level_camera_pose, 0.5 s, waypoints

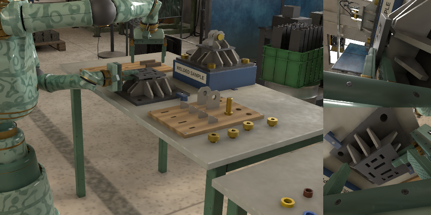R -46 386 1572, -3 99 17, -99 0 -13, 110. L -100 467 1636, 84 2 54, -1 100 -1, 8. Base. Camera 1376, 1 35 94, 100 -2 0
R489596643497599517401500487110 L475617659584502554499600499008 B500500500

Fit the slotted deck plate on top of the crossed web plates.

R488596643 L475618659584500554500600500018
